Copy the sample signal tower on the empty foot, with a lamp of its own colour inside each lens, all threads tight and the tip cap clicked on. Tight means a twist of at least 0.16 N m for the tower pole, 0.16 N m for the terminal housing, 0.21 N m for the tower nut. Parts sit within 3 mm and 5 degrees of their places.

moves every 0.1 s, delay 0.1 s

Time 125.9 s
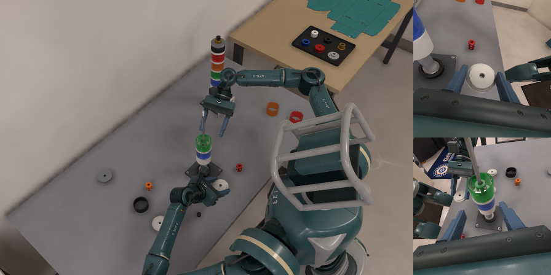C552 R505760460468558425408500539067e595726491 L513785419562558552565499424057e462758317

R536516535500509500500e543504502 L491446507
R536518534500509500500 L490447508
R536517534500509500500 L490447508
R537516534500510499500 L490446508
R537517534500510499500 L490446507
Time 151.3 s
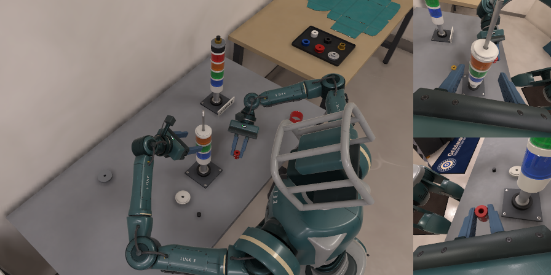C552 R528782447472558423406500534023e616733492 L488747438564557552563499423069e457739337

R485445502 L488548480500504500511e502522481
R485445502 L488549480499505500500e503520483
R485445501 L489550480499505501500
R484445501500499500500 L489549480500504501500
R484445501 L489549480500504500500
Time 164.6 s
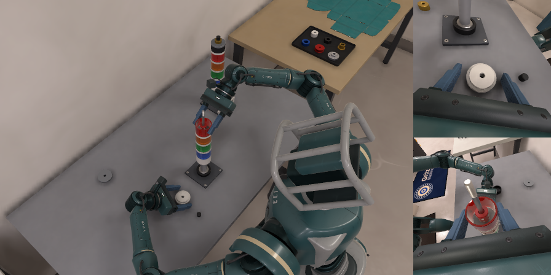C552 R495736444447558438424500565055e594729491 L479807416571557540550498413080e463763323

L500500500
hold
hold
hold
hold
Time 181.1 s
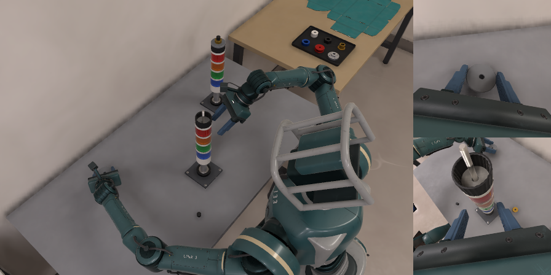C552 R508739449441578478466500594058e603724492 L400801441473559576594500533057e462755343

R504510508503481495500 L535456500500507500500
R504510508503481495500 L538457500500508500500e493475475
R503510508504481495500 L539458500500509500500e495476479
R503510508504482495500 L539458500499509499500
R504511509504482496500 L540458500499509499500
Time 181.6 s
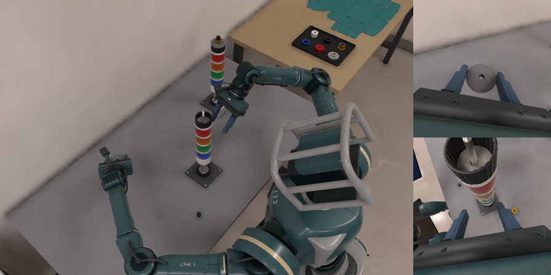C552 R509744454458584465436500577058e600727492 L417778441483559579598501521057e457742330

R504511510504481496500e491500499 L540458500500509500500
R503510510505481496500 L539458500500509500500
R503509509506481496500 L539457500500509500500
R503510510506481497500 L539458500500509500500
R503510511505481498500 L539458500500509500500
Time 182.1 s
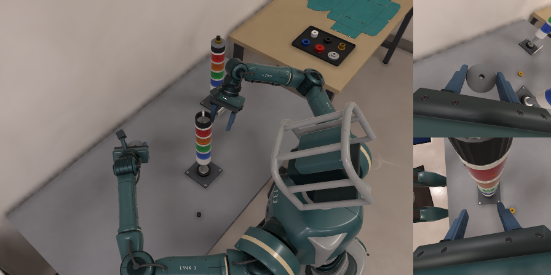C552 R511749459478590462414500550058e594727491 L438756442495559580600501505057e457732324

R503510511505482498500 L539458500500509499500
R503510510506482498500 L539458500500509499500
R503510511506481498500 L538458500500508500500
R503510511506481498500 L539458500500508500500
R503510511506482499500 L540459500500509500500
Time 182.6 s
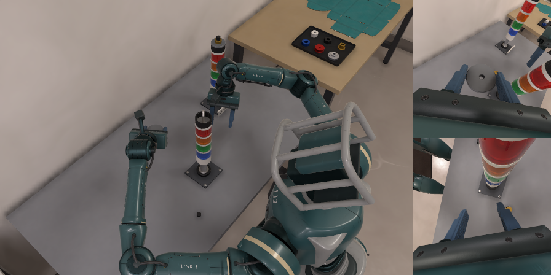C552 R513754464494594466402500518058e588728490 L458733442508559580600500490057e457724325

R502509511507481500500 L541460501500509500500
R502509512506481500500e496491498 L543464503500509500500e505479513
R502510512506481500491e497488498 L545467505500509500500
R500511512506482501500 L548474508500508500500
R498513511506482502500 L549481511500508499500
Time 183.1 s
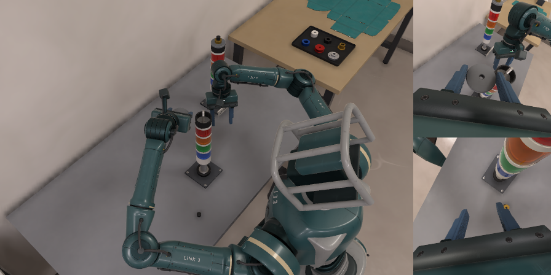C552 R514760470504597476401500484051e585725488 L480714444521559578597500474057e459713332

R495518511506481502500 L541492512500506499500
R491523511506481502500 L530499510501504500500
R487529510506481503500 L516502506501502500500
R483534510506482503500
R478540509506482504500
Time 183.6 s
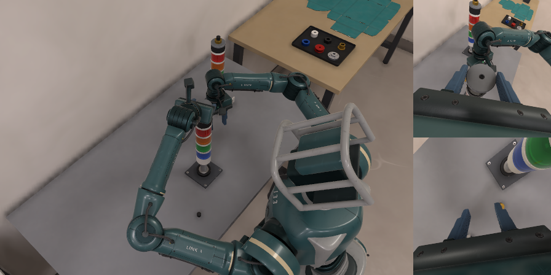C552 R510772476506599489413500451049e581728487 L497711448527558577594500467057e461709341

R473545508505482504500
R471547507505484504500
R471547507505486504500
R475540505504488504500
R481531503502491503500
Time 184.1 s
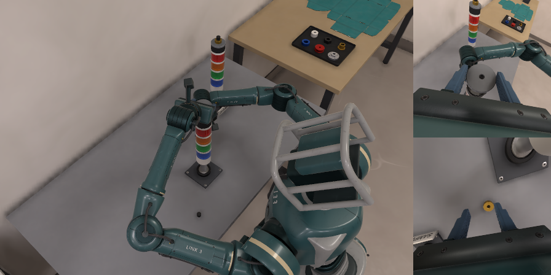C552 R497793480503600498429501429049e571738483 L496711449527558577594500467057e461709341

R489517502501495502500
hold
R499500500
hold
R500501499 L500501500
R500507499 L500505500
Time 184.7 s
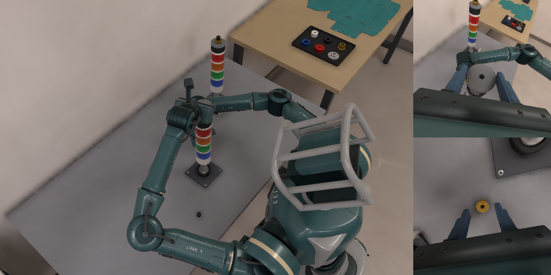C552 R492801481500600500436501423049e567741480 L496711448527558577594500467057e461709341

R500514500 L500510500
R499515500 L500511500
R499511500 L500511499
R500505500 L500516499
L500521500
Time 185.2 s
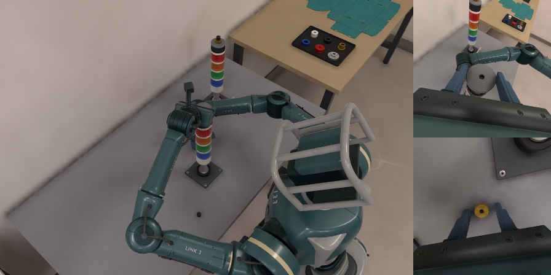C552 R492807481500600500436500423049e566744479 L496715448527558577594500467057e461711340

L501519500
R500500500 L500512500
L500506500
hold
L500501500
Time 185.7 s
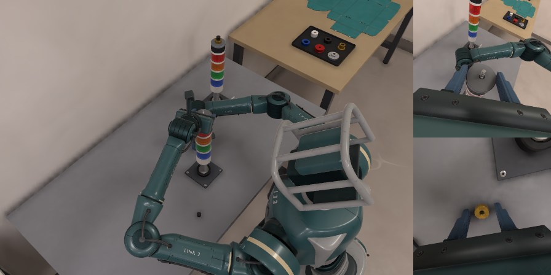C552 R492807481500600500436500423049e566744479 L497723448527558577594500467057e459715339

hold
R500500500500500500468 L500501500499500501512
hold
L500500500500500500500
hold
hold
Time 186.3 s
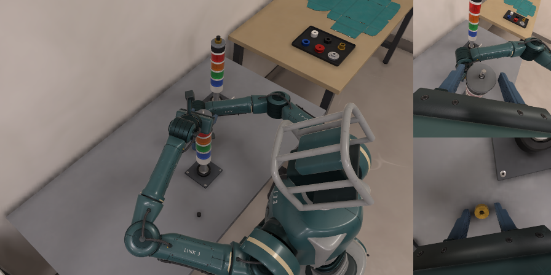C552 R492807481500600500436500423047e566744479 L497723448527559576594500467069e459715339

hold
hold
hold
L499500499
L496499490
L493499479
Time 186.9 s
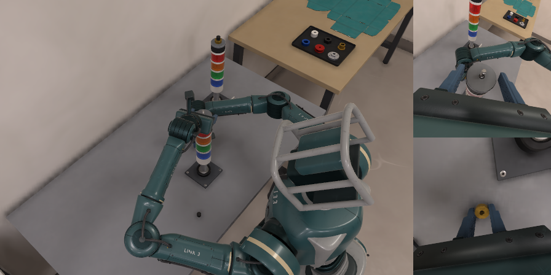C552 R492807481500600500436500423027e566744479 L496723448527559576594500467069e459715338

L492501473499500501500
L492505472497501501492e498501474
L494516469493502502500
L495528466488502504486
L497537465485503506500
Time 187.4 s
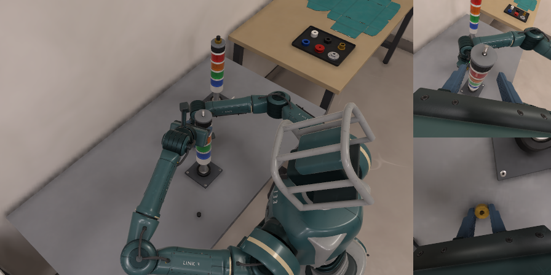C552 R492807481500600500436500423027e566744479 L493725435527562573594500466061e458716326

L498539466484503506492
L499540466484503506500
L499538467485503506492
L499531472487503506500
L499523480490502504500
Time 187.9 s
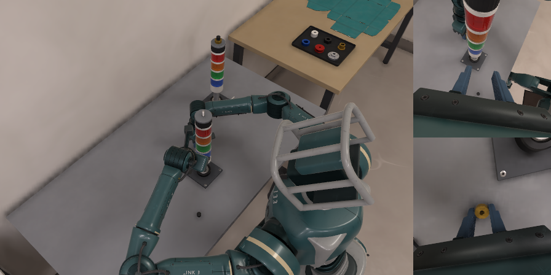C552 R492807481500600500436500423027e566744479 L492745416522582552592500461038e458719318

L499512489
L500504496498500501500
hold
hold
hold
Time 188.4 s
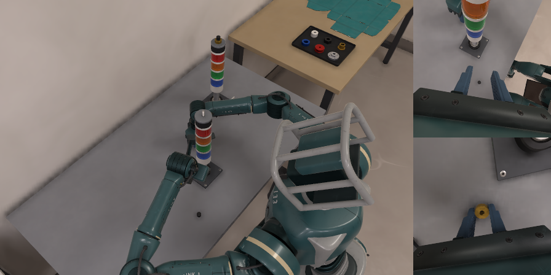C552 R492807481500600500436500423027e566744479 L492751411520588544591500459038e458720316

hold
R500499500 L500499500
R500495500e500493501 L500495500e501492499
R500488500e500487501 L500488500e500486500
R500482500e501482500 L500482500e500481500
R500478500e501478500 L500478500e500478500
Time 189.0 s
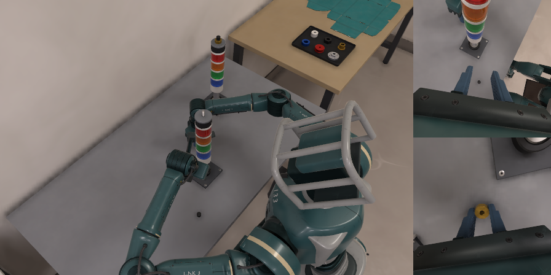C552 R492804481500600500436500423027e566741479 L492747411520588544591500459038e458717316

R500474500e501476501 L500474500e500477501
R500474500e501477501 L500475500e500478501
R500477500e500479500 L500478500e500479500
R500480500e500480500 L500480500e500479500
R500479500e500479500 L500479500e500479500
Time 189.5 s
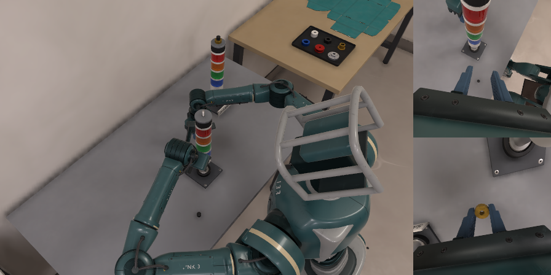C552 R492791481500600500436500423027e566730480 L492735411520588544591500459038e459705317

R500480500e500479500 L500480500e500480500
R500479500e500479500 L500480500e500480500
R500480500e500480500 L500481500e500480500
R500480500e500480500 L500480500e500480500
R500481500e500481500 L500481500e500480500
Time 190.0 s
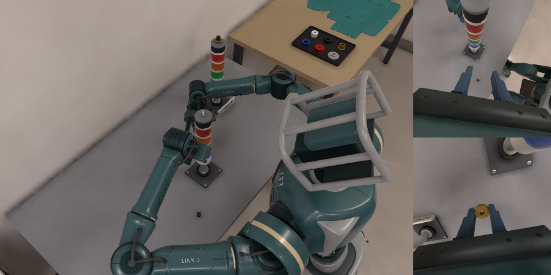C552 R492781481500600500436500423027e566719480 L492725411520588544591500459038e459694317

R500481500e500481500 L500481500e500480500
R500479500e500480500 L500480500e500480500
R500480500e500480500 L500480500e500480500
R500480500e500480500 L500480500e500480500
R500480500e500480500 L500480500e500480500
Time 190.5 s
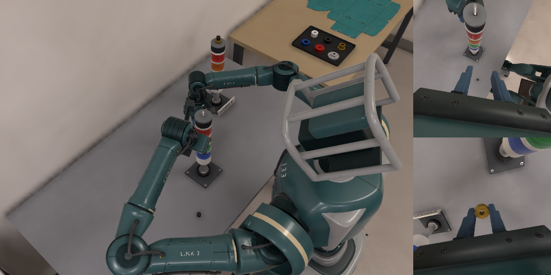C552 R492771481500600500436500423027e566708480 L492715411520588544591500459038e459684316

R500481500e500480500 L500481500e500481500
R500484500e500482500 L500484500e500482500
R500490500e500487499 L500490500e500487499
Le499495499
hold
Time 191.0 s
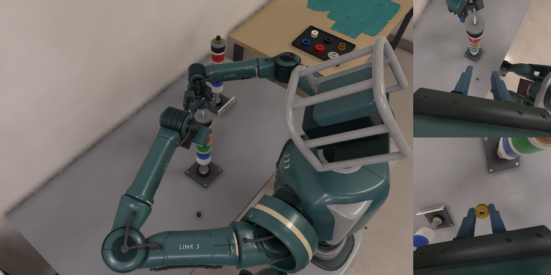C552 R492762481500600500436500423027e566699480 L492706411520588544591500459038e458674316

hold
hold
hold
R499489497500496500500 L500513499498501501500
R499479493500491500500 L500529497496501502500
R498468490500486500500 L500544494494501502500
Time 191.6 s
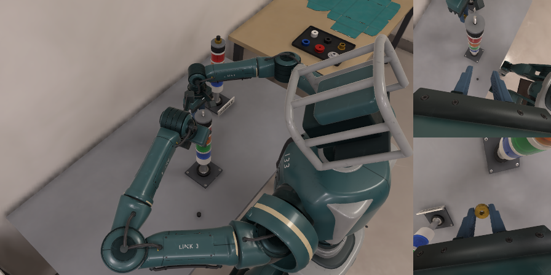C552 R492762481500600500436501423027e566698479 L492706411520588544591500459038e458675317

R498462488500483500500 L500551493493501503500e498512503
R498458487500482500500 L500555493492502504500
R498458486500482500500 L500555493492502504500
R498458486500482500500 L500555493492502504500
R498459486500482500500 L500555492493502504500
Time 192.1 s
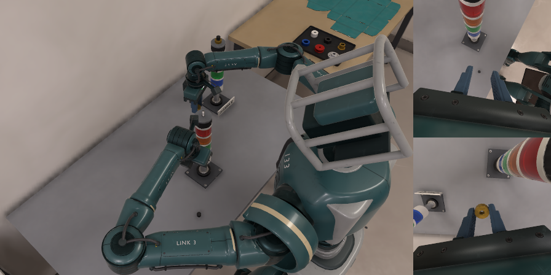C552 R491742474500600501463500407027e566689480 L492735407515594531590500456038e457682320

R499459485500482500500 L500555492493501504500
R500460482500481500500 L500555492492501504500e500518516
R502462477500481500500 L500555493492502504500e500516517
R505465472500482499500 L500554493493502504500
R509471465500485499500 L500554492493501504500
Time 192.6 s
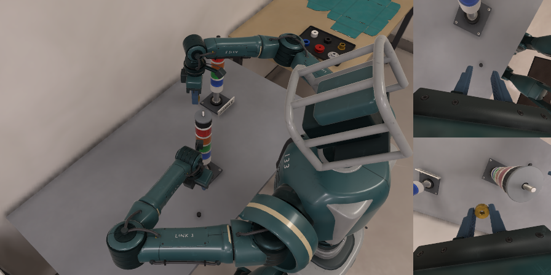C552 R490722466499600501492501400027e564679478 L492761403510598518589500454038e457693327

R513480460500487500500 L500555492492501505500
R513489465500491500500 L499555493492502505500
R511497474499495500500 L499553494493502504500
R506500485 L499544494495501503500
L500532495496501503500e506514513
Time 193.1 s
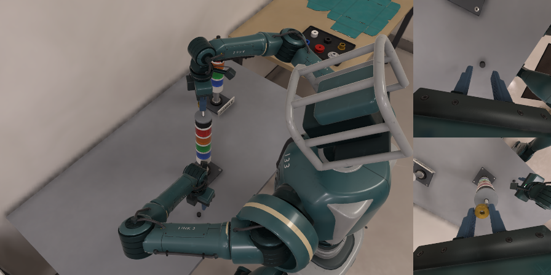C552 R496711447499600501516501401027e563674477 L492793399502600502587499450038e459706337

L500518498
L500506500
hold
hold
L500499500
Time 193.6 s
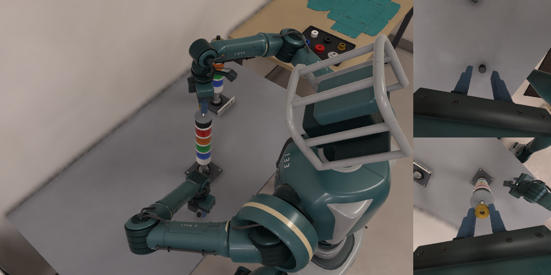C552 R497711446499600500517500401027e563674477 L492802397499600499586500450038e461710340

hold
R500500500
L500499500
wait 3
R500504500
R500509500501500499500
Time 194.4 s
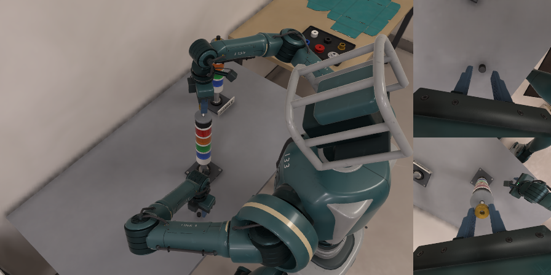C552 R497711446499600500516500401027e563674477 L492802397499600499586500450038e461710340

R500510500
R499508499
R500508500
R500510500
R500510500
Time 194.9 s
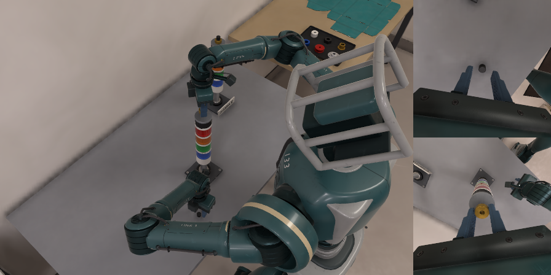C552 R496716446500600501516501401027e563676477 L492802397499600499586500450038e461710340

R500508500500503500500
R500504500500522500500
R500501500500543501500
R500501500500553501500
R500501501500555500500
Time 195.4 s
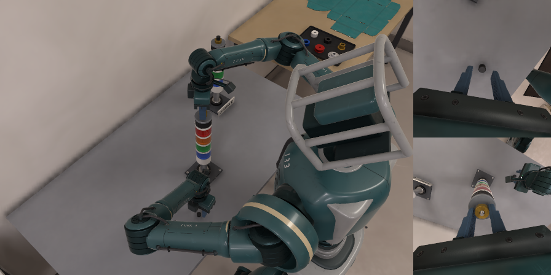C552 R497719446500600501486501401027e563678477 L492802397499600499586500450038e461710340

R500501501500556500500
R500501500500556500500
R500501500500555500500
R500501500500555500500
R501501500500555501500
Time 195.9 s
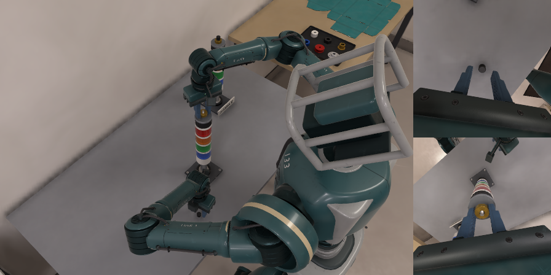C552 R497719446500600501409500459027e563677478 L492802397499600499586500450038e461710340

R501501500500555501500e503494501
R500501500500556500500
R500501500500556500500
R500501500500556500500
R501501500500555500500
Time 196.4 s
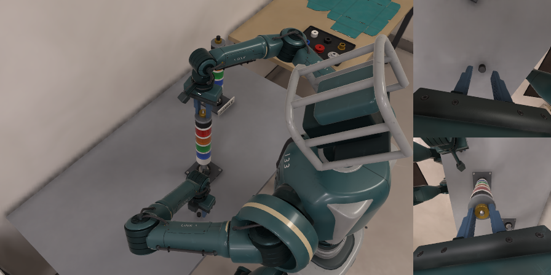C552 R497719446500600501412500547027e564674478 L492802397499600499586500450038e461710340

R500501500500555500500
R500501500500555500500
R500501500500556500500
R500501500501556500500
R500501499501555500500
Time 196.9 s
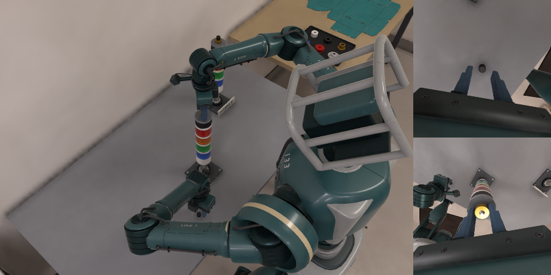C552 R497719446500600500492500600027e565672477 L492802397499600499586500450038e461710340

R500501499500555500500e502492499
R500501500500556500500
R500501500500556500500
R500501500500555500500
R499501500500555500500
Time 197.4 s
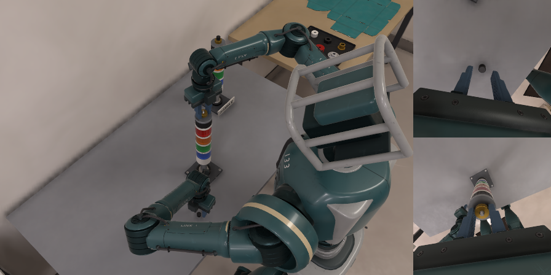C552 R497719446500600500586500551027e565669477 L492802397499600499586500450038e461710340

R499501500500556500500
R499501500501556500500
R500501500501555500500
R500501500500551500510
R500501500500533500500
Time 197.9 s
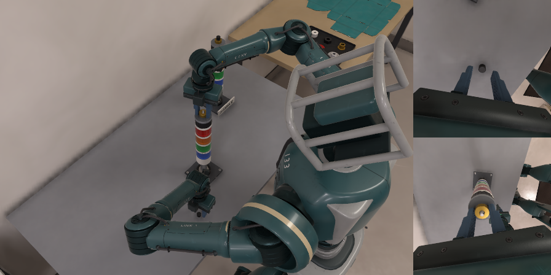C552 R497719446500600501589501455027e565666476 L492802397499600499586500450038e461710340

R499501500500513500500
hold
R500500500500496500500
R500500500500477500500
R500500500500456500500
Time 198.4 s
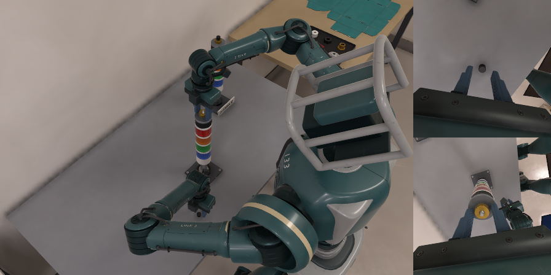C552 R496719446500600501574501432037e565665476 L492802397499600499586500450038e461710340

R501499500500446500500
R501499500500444500500
R501500500500444500500
R500501500500444500500
R500500500500444500500e498503500
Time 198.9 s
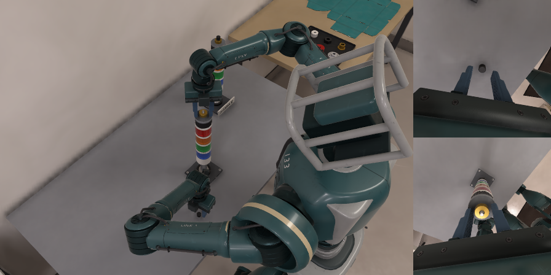C552 R497719446500600501599500517037e565669477 L492802397499600499586500450038e461710340

R500500500500444499500
R501500500500444500500
R501500500500444500500
R500500501500443500500
R500500501500443500500
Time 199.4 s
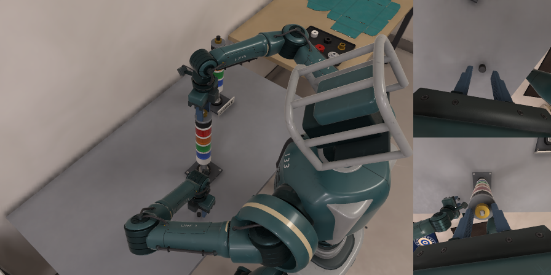C552 R497719446500600501538500593037e565671477 L492802397499600499586500450038e461710340

R500500501500444500500
R500500501500444500500
R499500500500444500500
R499500500500444499500
R500500500500444499500
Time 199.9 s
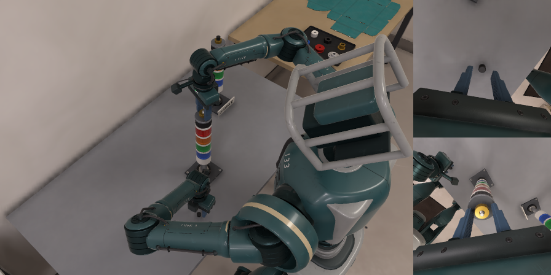C552 R497719446499600501440499580037e564674478 L492802397499600499586500450038e461710340

R500500500500444500500e500501500
R500500500500444500500
R500500500500443500500
R499500500500443500500
R499501500500444500500
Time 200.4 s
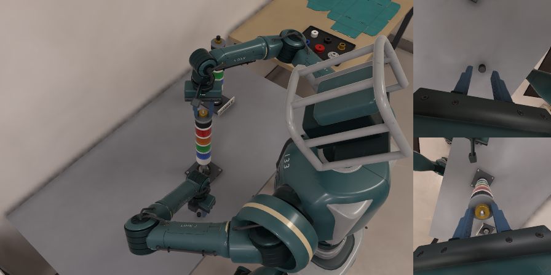C552 R497719446500600501400500491037e564676478 L492802397499600499586500450038e461710340

R499500500500444500500
R500500500500444499500
R500500500500444499500
R500500499500447500500
R500500499500466500500
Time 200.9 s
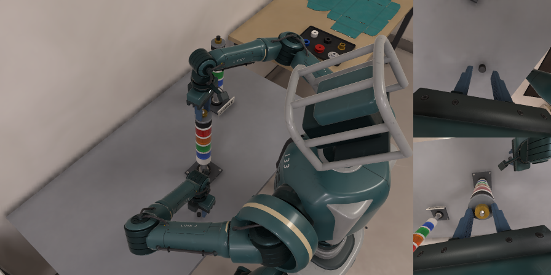C552 R497719446500600501456501410037e563678478 L492802397499600499586500450038e461710340

R500500500500487500500
hold
hold
R500500500500501500480
hold
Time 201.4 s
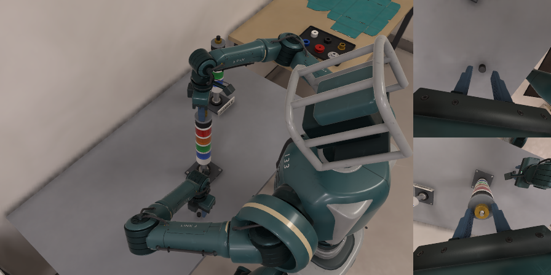C552 R496719446500600500485500401037e563679478 L492802397499600499586500450038e461710340

R500500500500500500500
hold
R500500500500503500500
R500500500500523500500
R500500500500544500500
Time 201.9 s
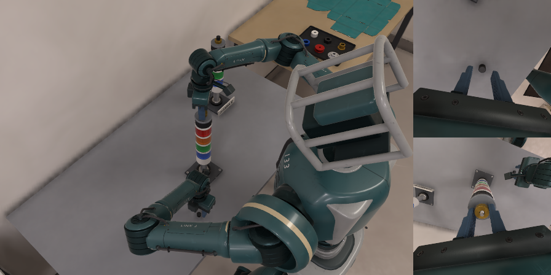C552 R496719446500600500483500401027e563679478 L492802397499600499586500450038e461710340

R501500501500554500500e503493501
R501500501500556500500
R501500500500556500500
R500500500500556500500
R500500500500556500500
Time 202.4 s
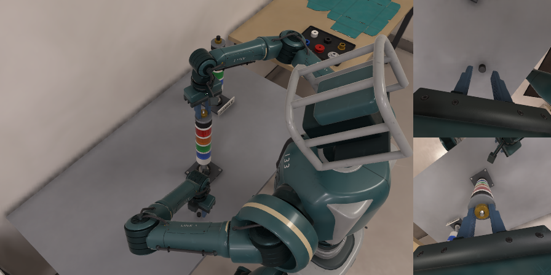C552 R497719446500600500412500453027e564676478 L492802397499600499586500450038e461710340

R501500500500556500500
R501500500500557500500
R501500500500557500500
R500500500500556500500
R500500499500556500500
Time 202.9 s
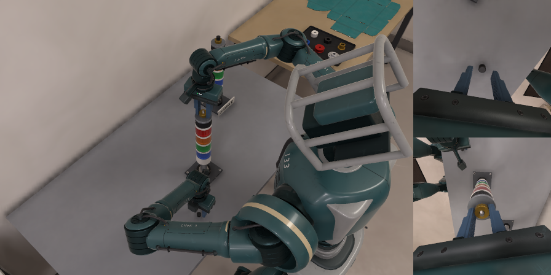C552 R497719446500600500414500551027e564675478 L492802397499600499586500450038e461710340

R500500499500556500500
R500500499500556500500
R500500500500557500500
R500500500500557500500
R500500500500556500500e501492499
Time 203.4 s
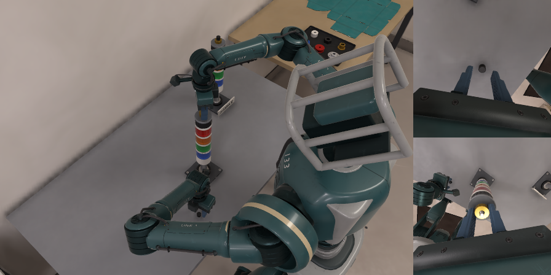C552 R497719446500600500488500599027e565673478 L492802397499600499586500450038e461710340

R500500499500556500500
R500500499501557500500
R499500500500557500500
R499500500500556500500
R500500500500556500500
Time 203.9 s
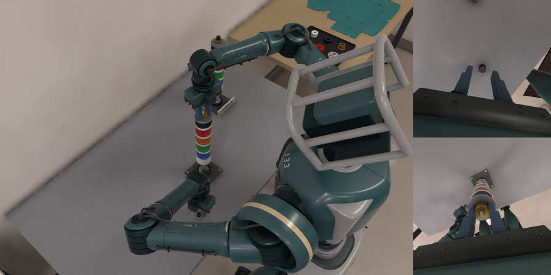C552 R497719446500600500585500553027e565670477 L492802397499600499586500450038e461710340

R500500500500556500500
R499500500500556500500
R499500500500556500500
R500500500500553500510
R500500500500534500500
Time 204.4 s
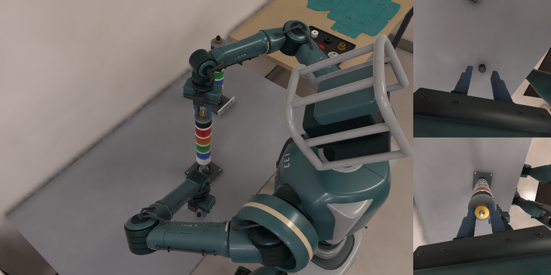C552 R497719446500600500594500465027e565667476 L492802397499600499586500450038e461710340

R500500500500513500500
hold
R500500500500496500500
R500500500500478500500
R500500500500459500500
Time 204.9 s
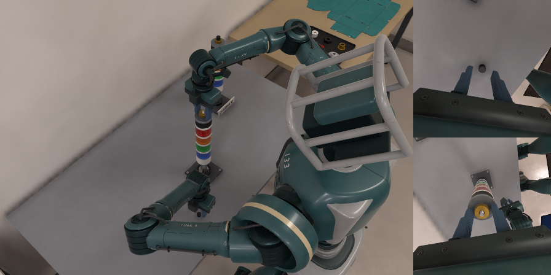C552 R496719446500600501574501432037e565666476 L492802397499600499586500450038e461710340

R501500500500449500500e500503501
R501500500500448500500
R500499500500447500500
R500500500500447500500
R500500500500447500500
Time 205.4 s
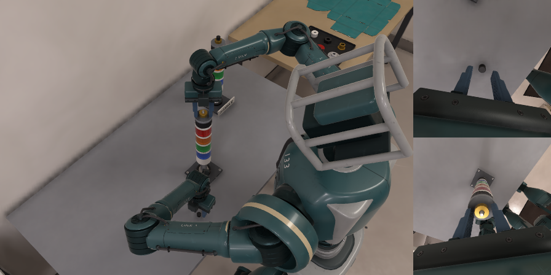C552 R497719446500600500600500501037e565668477 L492802397499600499586500450038e461710340

R501500500500447500500
R501500501500447500500
R500500501500447500500
R500501501500447500500
R500501500500448500500
